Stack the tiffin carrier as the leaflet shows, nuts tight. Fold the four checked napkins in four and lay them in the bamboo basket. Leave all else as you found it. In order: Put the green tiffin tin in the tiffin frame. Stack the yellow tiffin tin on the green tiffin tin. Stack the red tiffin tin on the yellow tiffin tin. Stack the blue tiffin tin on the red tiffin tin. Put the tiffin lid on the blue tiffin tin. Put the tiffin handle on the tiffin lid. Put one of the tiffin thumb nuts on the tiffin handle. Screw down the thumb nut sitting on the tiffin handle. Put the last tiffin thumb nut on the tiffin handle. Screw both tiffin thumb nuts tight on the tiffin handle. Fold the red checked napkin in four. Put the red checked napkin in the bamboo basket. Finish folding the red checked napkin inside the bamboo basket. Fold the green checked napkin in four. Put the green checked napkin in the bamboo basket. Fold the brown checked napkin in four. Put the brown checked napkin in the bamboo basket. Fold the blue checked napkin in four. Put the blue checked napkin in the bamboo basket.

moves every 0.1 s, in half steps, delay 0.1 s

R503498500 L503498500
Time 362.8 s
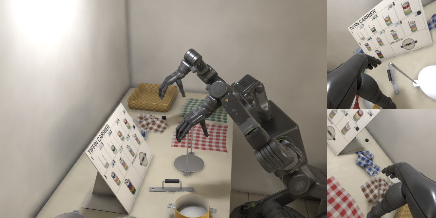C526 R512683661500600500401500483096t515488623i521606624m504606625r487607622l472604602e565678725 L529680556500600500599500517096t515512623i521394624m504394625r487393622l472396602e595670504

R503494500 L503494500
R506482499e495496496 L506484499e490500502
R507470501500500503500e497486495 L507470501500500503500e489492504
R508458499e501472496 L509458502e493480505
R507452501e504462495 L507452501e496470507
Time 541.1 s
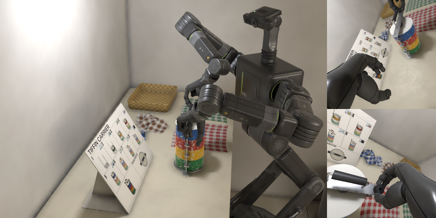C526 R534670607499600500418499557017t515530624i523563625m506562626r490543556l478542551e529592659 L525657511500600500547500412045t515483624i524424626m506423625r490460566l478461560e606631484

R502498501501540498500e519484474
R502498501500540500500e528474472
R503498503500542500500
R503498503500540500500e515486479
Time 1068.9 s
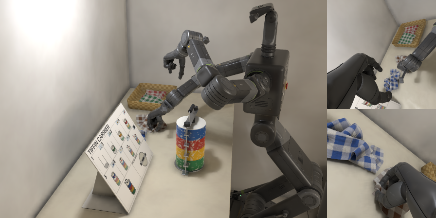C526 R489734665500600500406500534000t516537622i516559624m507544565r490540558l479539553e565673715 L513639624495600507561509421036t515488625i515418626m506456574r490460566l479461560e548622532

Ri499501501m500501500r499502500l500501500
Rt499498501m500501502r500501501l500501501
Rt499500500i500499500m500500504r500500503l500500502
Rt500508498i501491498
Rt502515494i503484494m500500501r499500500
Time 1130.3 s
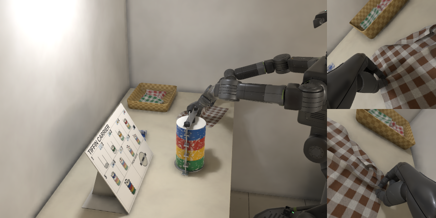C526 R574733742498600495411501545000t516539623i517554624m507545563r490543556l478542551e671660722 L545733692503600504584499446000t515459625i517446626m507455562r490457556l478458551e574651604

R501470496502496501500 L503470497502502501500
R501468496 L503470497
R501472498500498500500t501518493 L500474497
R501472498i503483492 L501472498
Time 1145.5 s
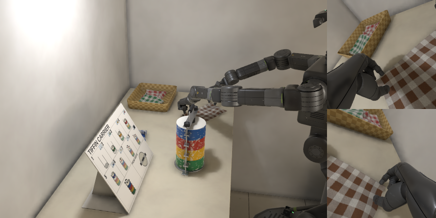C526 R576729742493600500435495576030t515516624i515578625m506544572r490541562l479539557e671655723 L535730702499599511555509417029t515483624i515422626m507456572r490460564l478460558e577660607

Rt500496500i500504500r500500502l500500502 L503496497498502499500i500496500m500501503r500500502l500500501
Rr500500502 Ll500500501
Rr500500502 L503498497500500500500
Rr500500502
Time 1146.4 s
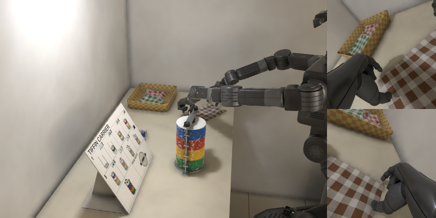C526 R576729742493600500435495576036t515512624i515582625m507543574r490540566l478539559e671655723 L535729702500599510554509417037t515489624i515418626m507457574r490460566l478461560e577660607

R503472497 L504474495
R504454495 L504456495e486468491
R506446492 L506450492
R509444489 L508444491
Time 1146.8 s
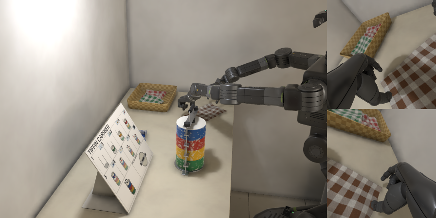C526 R577723741493600500435495576036t515512624i515582625m507543574r490540566l478539559e673652725 L535723701499599510554509417036t515489624i515418626m507457574r490460566l478461560e575654605

R511444483502500501500 L510446485498500499500
R516448477e515468510 L512446482
R520450472 L516448477
R525452469 L520450475
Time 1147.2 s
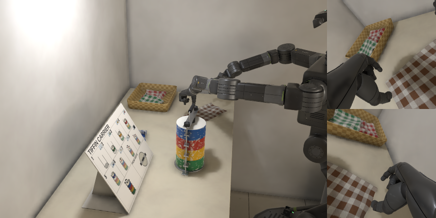C526 R579712737492600501435494576036t515512624i515582625m507543574r490540566l478539559e676646727 L537713699500600510554508417036t515489624i515418626m507457574r490460566l478461560e571647600

R526456465500500500500 L521454471498500499500
R523462469502500501500 L517462476
R517474476 L514472480
R510486485 L509486489e498486490
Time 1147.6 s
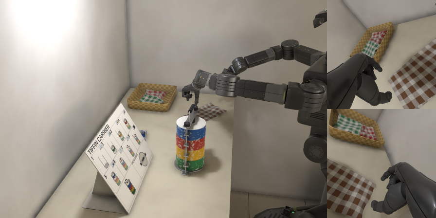C526 R584706732491600502435493576036t515512624i515582625m507543574r490540566l478539559e680642729 L540706694500600509554508416036t515489624i515418626m507457574r490460566l478461560e568641594

Le500492500
hold
R501498498
hold
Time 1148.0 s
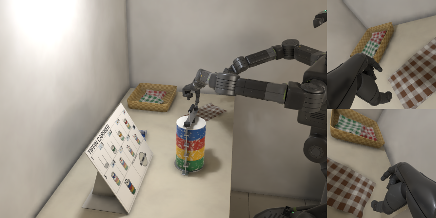C526 R584705731491600502435493576036t515512624i515582625m507543574r490540566l478539559e681642729 L541705694500600509555507416036t515489624i515418626m507457574r490460566l478461560e568640593

R501496498500496500500t500505500i500495500 L502490491
R500494497501488498500 L504478480500502500500
R497492497503480497500i500495500 L508462465499502502500
R494490495505472497500t500504500i500495500e504490501 L512450453499504502500
R494490495505466497500t500501500i500497500e506490502 L514440445499504502500
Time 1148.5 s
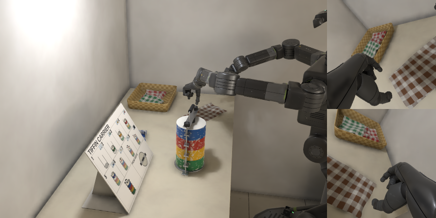C526 R584704731493600502428493569029t515516624i515577625m507543574r490540566l478539559e682641729 L542701690500600508554507416036t515489624i515418626m507457574r490460566l478461560e566635587

R492490494505464497500t501508499i501491499m500500499r500500499l501500499e504488501 L515440440499504502500
R491492495504464495500t500499500i500499500m499500500r500501500l501500500e500494500 L518442440
R489492494504464495500t501507499i501492499m500500499r500500499l500500499 L517442441499504502500
R489496494504464495500t500498500i500503500m500500501r500500501l500500501 L518442440497504503500
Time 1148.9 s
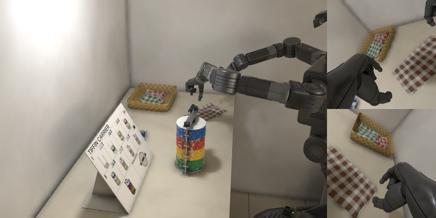C526 R582703730495600504413494550022t515520624i515572625m506543573r490540566l479539559e682639729 L545689678499600508552508415036t515489624i515418626m507457574r490460566l478461560e565628574

R488496493505464497500 L520442441497504503500
R489496491505464497500 L521444440e504470441
R488498490505464497500 L521448440497504500500e507470441
R488498490505464497500 L521446440497504500500
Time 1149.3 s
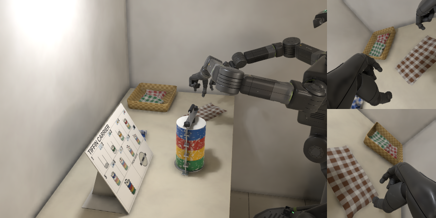C526 R580703729497600506404495527024t515519624i515574625m507543574r490540566l479539560e681639729 L548679667497600507550508414036t515489624i515418626m507457574r490460566l478461560e565622562

R486500489504464498500 L523446441499504502500
R486504489504464498500 L525448441
R485508490506464499500 L527450439500504500500
R483514486504464501500 L527450439
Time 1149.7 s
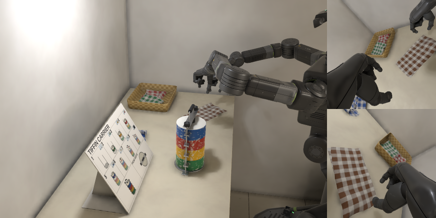C526 R576703727497600508400497503024t515519624i515574625m506543574r490540566l479539560e678642728 L552669655496600507548508412036t515489624i515418626m507457574r490460566l478461560e568619550

R483522483504464501500 L529450439500504500500
R481526482504464501500 L531452440
R482530480506464499500 L532452438500504500500e521492442
R481534479506464499500 L534452440
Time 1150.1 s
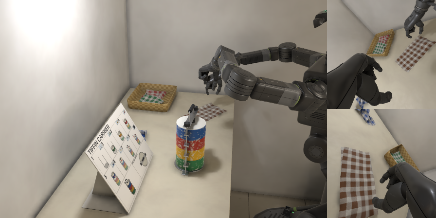C526 R572708724495599510402497478024t515519624i515574625m506543574r490540566l479539560e674648725 L558660643496600507546508411036t515489624i515418626m507457574r490460566l478461560e571618537

R479538478506464502500 L537454439
R476542478506464502500 L538454441500502500500
R476544475504464501500 L539454439500504500500
R475546474504464501500 L539456439
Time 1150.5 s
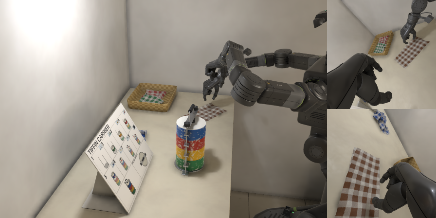C526 R568716720492599512411498455024t515519624i515574625m506543574r490540566l479539560e667656720 L564651631496600508544509411036t515489624i515418626m507457574r490460566l478461560e576619527

R475550474506462499500 L541458438500504500500
R478546477506466499500 L537462445
R482536480504474501500 L529470459
R490522490502486501500 L520480475498502499500
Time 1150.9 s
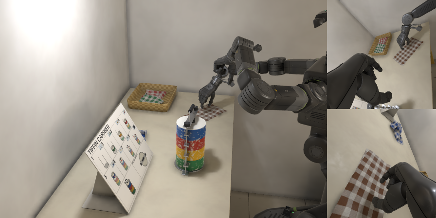C526 R562726715489599512424500436024t515519624i515574625m506543574r490540566l479539560e657663710 L571643620496600509542510410036t515489624i515418626m507457574r490460566l478461560e580622518

R497508497502494501500
L506496499
R503498500
hold
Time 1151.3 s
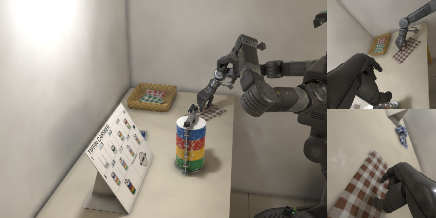C526 R561728714488598513427500432024t515519624i515574625m506543574r490540566l479539560e656664708 L573642618496600508542509409036t515489624i515418626m507457574r490460566l478461560e580622518

hold
hold
hold
R503496503 L503498503
L505498504
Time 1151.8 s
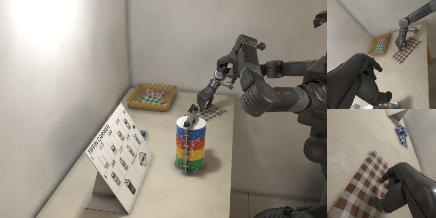C526 R561728714488598513426500432024t515519624i515574625m506543574r490540566l479539560e656664708 L573642618497600508542509410036t515489624i515418626m507457574r490460566l478461560e580622518

hold
hold
hold
R502502501
R502508501
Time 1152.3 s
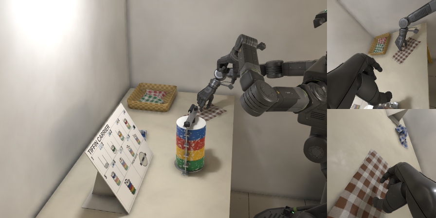C526 R561728714488598513426500432024t515519624i515574625m506543574r490540566l479539560e656664708 L573642618497600508542509409036t515489624i515418626m507457574r490460566l478461560e580622518

R502514501
R503518503
R503520503
R502520501501500498500
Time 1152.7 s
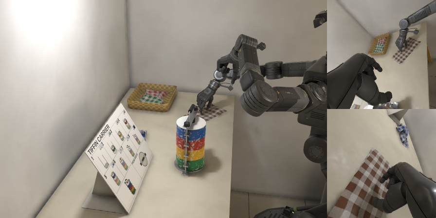C526 R561731715488598513426500432024t515519624i515574625m506543574r490540566l479539560e654666706 L573642618497600508542509409036t515489624i515418626m507457574r490460566l478461560e580622518

R501514498
R501510498
hold
hold
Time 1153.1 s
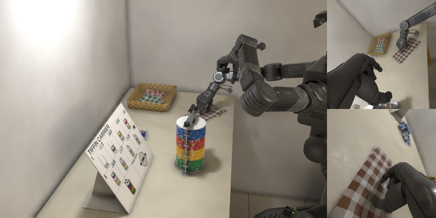C526 R561734715489598513427501432024t515519624i516573625m506543574r490540566l479539560e653667704 L573642618497600508542509409036t515489624i515418626m507457574r490460566l478461560e580622518

Ri499501501
hold
R504502501500500500500t499500501i499502501
Rt500500501
hold
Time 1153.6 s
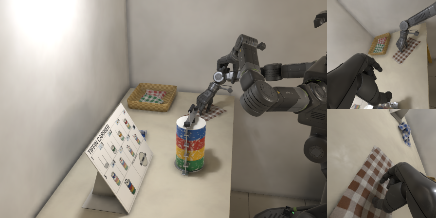C526 R561734714488598513427500432024t515519624i515573626m507543574r490540566l479539560e653667704 L573642618497600508542509409036t515489624i515418626m507457574r490460566l478461560e580622518

Ri500502500
Rt500506500i500494500
hold
hold
Rt500506500i500494500
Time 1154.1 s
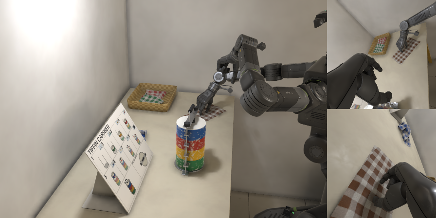C526 R561734714488598513427500432018t515523625i514571626m507543574r490540566l479539560e653667704 L573642618497600508542509410036t515489624i515418626m507457574r490460566l478461560e580622518

Rt501504499i501494499r500500499l500500499
Rt501508498i502489498m500500498r500500497l500501498
Rt501511497i502486496m500500497l501500497
Rm500500497r500500497l501501497
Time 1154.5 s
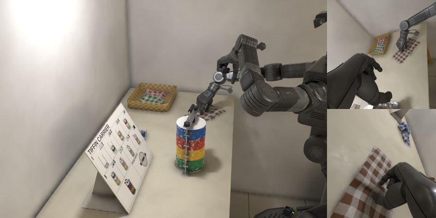C526 R561734715488598513427500432008t515530624i516564625m507543573r490540565l478539558e653667704 L573642618497600508542509410036t515489624i515418626m507457574r490460566l478461560e580622518

Rm500500497r500500497
Ri500498500m500500497r500500497l501500498
Rt501502500i500499500m500500497r500500497l500500498
Rt501500501i500500501m500500497r500500497l500500498
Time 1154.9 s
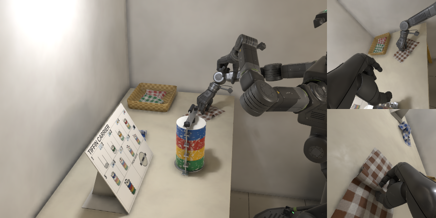C526 R561734715489598513427501432001t515534622i516558623m507543569r490540561l479540556e653667704 L573642618497600508542509409036t515489624i515418626m507457574r490460566l478461560e580622518

Ri500501501m500500497r500501498l500501498
Rt500499501i500501501m500501498l500501499
Rm500501500r500501501l500500501
Rt500501500i500499500m500500502r500500502l500500502
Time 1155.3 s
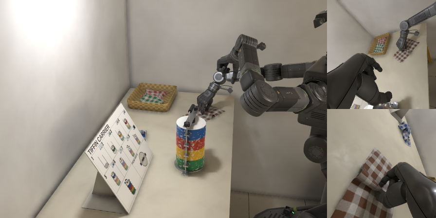C526 R561734715489598513427501432002t515534624i516558624m507544567r490541560l478540554e653667704 L573642618497600508542509410036t515489624i515418626m507457574r490460566l478461560e580622518

Rt501507498i501493498
Rt501515495i502486495m499500500r499501500l501500500
Rt502518493i503483493m500501498r499501498l500501498
Rm500500497r500500497
Rt502514495m500500497r500501497l500501498
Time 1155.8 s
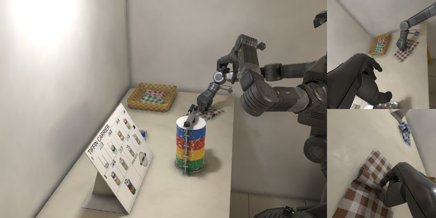C526 R561734715489598513427501432000t515539622i517554623m507544566r490541559l478541554e653667704 L573642618497600508542509410036t515489624i515418626m507457574r490460566l478461560e580622518

Rm500500497l500501498
Rt502515495i502486494r500501498
Rm500501498r500501498
Ri502485494l500500499
Rt502515494
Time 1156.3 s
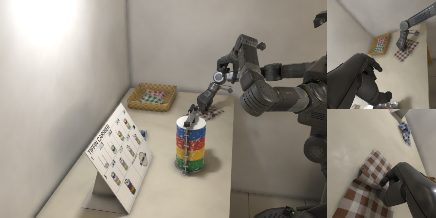C526 R561734715489598513427501432000t515539623i517554624m507545563r490543556l478542551e653667704 L573642618497600508542509409036t515489624i515418626m507457574r490460566l478461560e580622518

hold
Rt502516494i503484493
hold
R502496501
R502486501
R502472501498500499500
R502458501497500497500t502513495i503486495e503474513
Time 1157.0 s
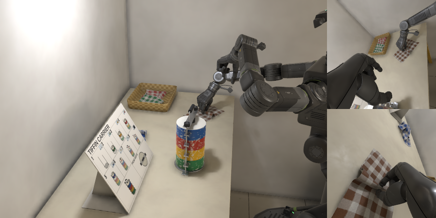C526 R561732715489599513427501432000t515539623i517554624m507545563r490543556l478542551e653666705 L573642618497600508542509409036t515489624i515418626m507457574r490460566l478461560e580622518

R503450503496500499500t501507498i501492498e503470515 Le504494498
R503448503496500499500t500505498i500494498e506470515
R504450501496500499500t500506498
R503452500495500496500i501494498
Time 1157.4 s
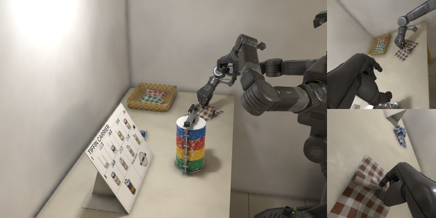C526 R561723715490599510427500432000t515538623i517553624m507545563r490543556l478542551e654661708 L573642618497600508542509409036t515489624i515418626m507457574r490460566l478461560e581621518

R503450503495502496500
R503450503494504495500
R505450504494504495500
R506450502494502495500
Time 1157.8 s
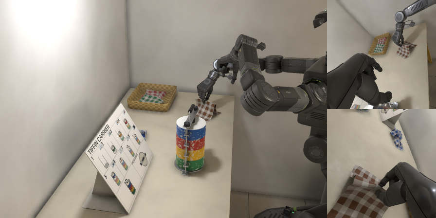C526 R561714715494600507425500434000t515538623i517553624m507545563r490543556l478542551e654656709 L573642618497600508542509409036t515489624i515418626m507457574r490460566l478461560e581621518

R506450502494502495500
R506452502494504495500
R504452501495506496500
R504450501495506496500
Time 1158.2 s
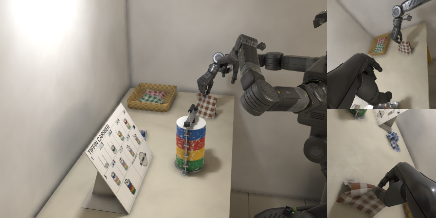C526 R562705715497600503424500435000t515538623i517553624m507545563r490543556l478542551e653652709 L573642618497600508542509409036t515489624i515418626m507457574r490460566l478461560e581621518

R505450504495506496500
R505450504495508496500
R504456501
R504464501498504499500
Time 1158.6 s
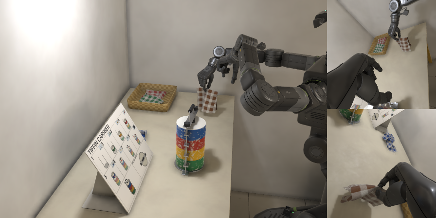C526 R562695716499600501421500439000t515538623i517553624m507545563r490543556l478542551e653647710 L573642618497600508542509409036t515489624i515418626m507457574r490460566l478461560e581621518

R504478501498502499500
hold
R503496500
hold
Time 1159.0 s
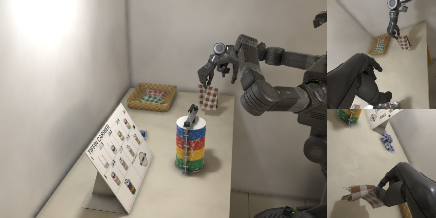C526 R563693716500600500420500440000t515538623i517553624m507545563r490543556l478542551e653646710 L573642618497600508542509409036t515489624i515418626m507457574r490460566l478461560e581621518

hold
hold
hold
hold
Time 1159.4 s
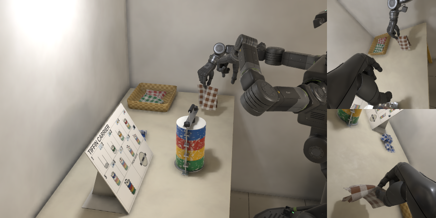C526 R562693716500600500420500440000t515538623i517553624m507545563r490543556l478542551e653646710 L573642618497600508542509409036t515489624i515418626m507457574r490460566l478461560e581621518

hold
hold
hold
R504496501500502500500
R509496508500508500500e514492514
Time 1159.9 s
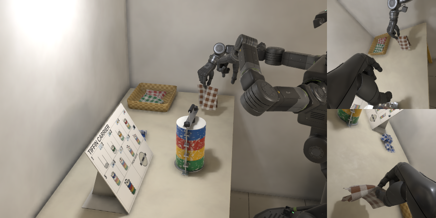C526 R562693716500600500420500440000t515538623i517553624m507545563r490543556l478542551e653646710 L573642618497600508542509409036t515489624i515418626m507457574r490460566l478461560e581621518

R516494518500514500500
R526492529500520500500
R531490535500524500500
R534490538499528502500
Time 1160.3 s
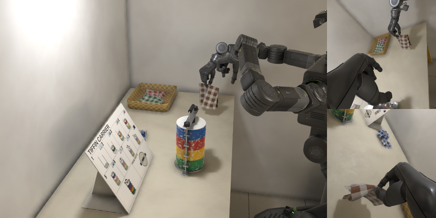C526 R566692721500600500413501450000t515538623i517553624m507545563r490543556l478542551e660644717 L573642618497600508542509409036t515489624i515418626m507457574r490460566l478461560e581621518

R534490538499530502500
R535490539500530500500
R534488538500528500500
R534488538500528500500e544482525
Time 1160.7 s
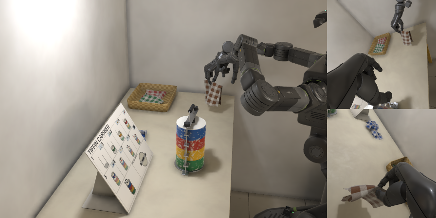C526 R572690728500600500405500468000t515538623i517553624m507545563r490543556l478542551e670643724 L573642618497600508542509409036t515489624i515418626m507457574r490460566l478461560e581621518

R534490538500528500500e543482523
R532488539500530500500e539478519
R532490539500530500500e540486517
R534488538500528500500e539486516
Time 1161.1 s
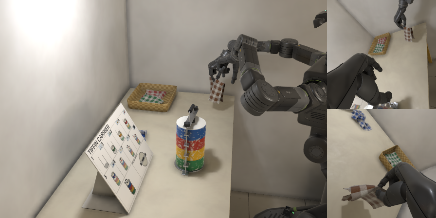C526 R578688736500600500401500488000t515538623i517553624m507545563r490543556l478542551e678639728 L573642618497600508542509409036t515489624i515418626m507457574r490460566l478461560e581621518

R535492539500528500500e537488515
R534488538500528500500
R534488538500530500500
R534490538500530500500
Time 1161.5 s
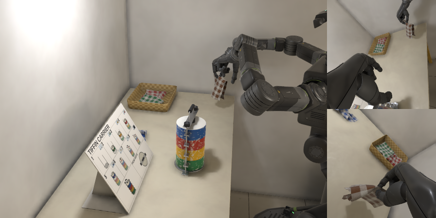C526 R585687743500600500400500507000t515538623i517553624m507545563r490543556l478542551e686636730 L573642618497600508542509409036t515489624i515418626m507457574r490460566l478461560e581621518

R531490538500528500500
R531488538500528500500
R534488538501528498500
R534488538501530498500
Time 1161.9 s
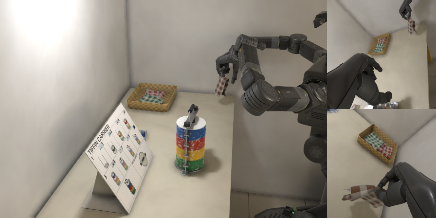C526 R591685751500600500404500527000t515538623i517553624m507545563r490543556l478542551e691634732 L573642618497600508542509409036t515489624i515418626m507457574r490460566l478461560e581621518

R532488537500530500500e523482503
R532490537500528500500
R532490537500528500500
R528492528500522500500
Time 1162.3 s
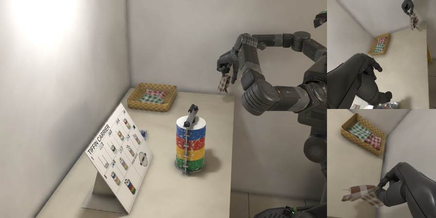C526 R597684758500600500411500545000t515538623i517553624m507545563r490543556l478542551e695632733 L573642618497600508542509409036t515489624i515418626m507457574r490460566l478461560e581621518

R519492521500516500500
R511494512
hold
hold
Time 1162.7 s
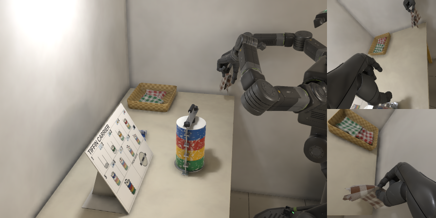C526 R599683761500600500414500552000t515538623i517553624m507545563r490543556l478542551e697631733 L573642618497600508542509409036t515489624i515418626m507457574r490460566l478461560e581621518

hold
hold
R501498498500502500500
R500498497
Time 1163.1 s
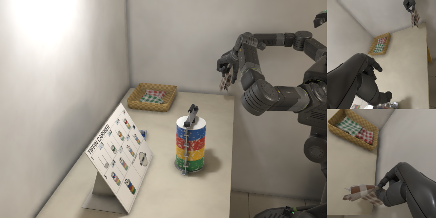C526 R599683761500600500414500552000t515538623i517553624m507545563r490543556l478542551e697631733 L573642618497600508542509409036t515489624i515418626m507457574r490460566l478461560e581621518

hold
hold
hold
hold
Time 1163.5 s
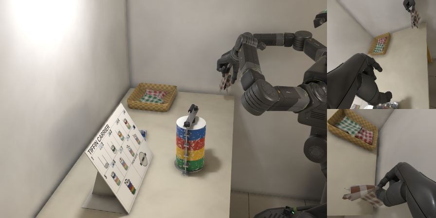C526 R599683761500600500415500552000t515538623i517553624m507545563r490543556l478542551e696631733 L573642618497600508542509409036t515489624i515418626m507457574r490460566l478461560e581621518

hold
hold
hold
B503500501
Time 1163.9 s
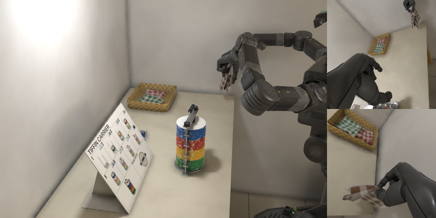C526 R599683761500600500415500552000t515538623i517553624m507545563r490543556l478542551e696631733 L573642618497600508542509409036t515489624i515418626m507457574r490460566l478461560e581621518

B510501505
B521502509
B533502514
R492504504 B543503518
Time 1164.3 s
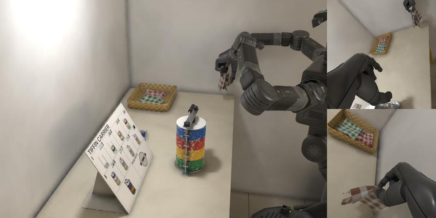C526 R590682763500600500414500550000t515538623i517553624m507545563r490543556l478542551e687631737 L568641619496600508544509411036t515489624i515418626m507457574r490460566l478461560e576621520

B549504521
B555504523
B559505525
B560505526
